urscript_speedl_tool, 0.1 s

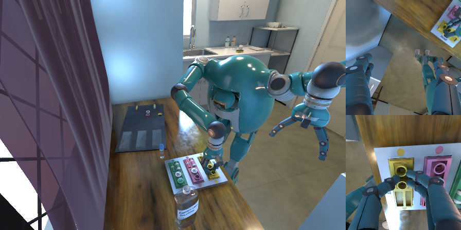R 171 644 544, 1 100 1, -97 1 -25, 12, tips 0 -16 146, 12 14 146, -12 13 147. L 411 386 431, 0 100 0, -68 0 73, 126, tips 0 75 145, 12 -74 147, -12 -74 147. Base. Camera 689, -1 53 85, 100 2 0

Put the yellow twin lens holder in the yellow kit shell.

speedl(in_tool([0.000, 0.000, 0.000, 0.00, 0.00, 0.00]), a=5) # right
rq_move(255) # right
set_thumb([0.000, -0.080, 0.025]) # right
set_index([0.000, 0.060, 0.010]) # right
set_middle([0.000, 0.065, 0.014]) # right
speedl(in_tool([0.000, 0.000, 0.000, 0.00, 0.00, 0.00]), a=5) # left
rq_move(0) # left
set_thumb([0.000, 0.000, 0.000]) # left
set_index([0.000, 0.000, 0.000]) # left
set_middle([0.000, 0.000, 0.000]) # left
set_base([0.000, 0.000, 0.00])
